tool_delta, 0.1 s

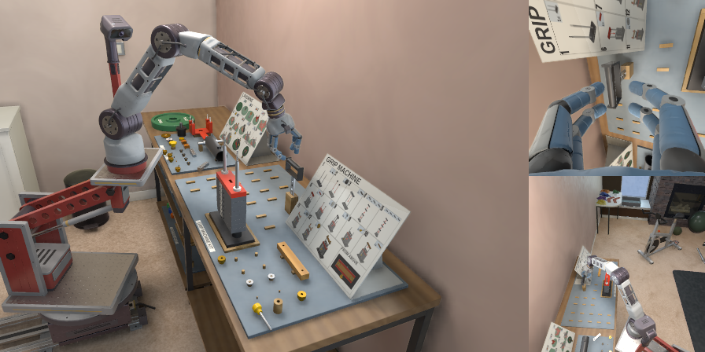R 102 519 1253, 31 94 13, -88 34 -33, 34, tips 18 -25 146, 18 25 146, -18 25 146, -18 -25 147. Base. Camera 798, 2 44 90, 100 -4 0

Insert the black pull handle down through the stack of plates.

R492489516505499495501t500501500i500500500m500500500r500500500 B500500500
